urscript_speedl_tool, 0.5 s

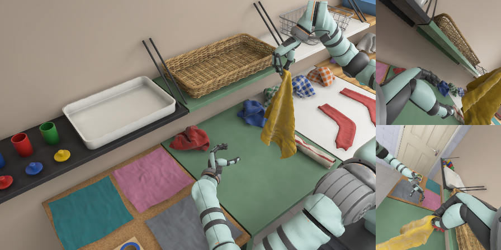R 287 580 942, 2 99 -13, -98 -1 -18, 0, tips 10 32 105, 16 41 105, 2 38 105. L 118 820 812, 86 8 51, 51 0 -86, 60, tips 13 -3 104, 18 -75 105, 3 -76 105. Base. Camera 1028, -3 65 76, 100 4 0

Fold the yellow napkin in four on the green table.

speedl(in_tool([0.008, 0.004, -0.003, 0.05, -0.09, -0.61]), a=5) # right
rq_move(254) # right
set_thumb([0.000, 0.000, 0.000]) # right
set_index([0.000, 0.000, 0.000]) # right
set_middle([0.000, 0.000, 0.000]) # right
speedl(in_tool([0.000, 0.000, 0.000, 0.00, 0.00, 0.00]), a=5) # left
rq_move(65) # left
set_thumb([0.000, 0.000, 0.000]) # left
set_index([0.000, 0.000, 0.000]) # left
set_middle([0.000, 0.000, 0.000]) # left
set_base([0.000, 0.000, 0.000])
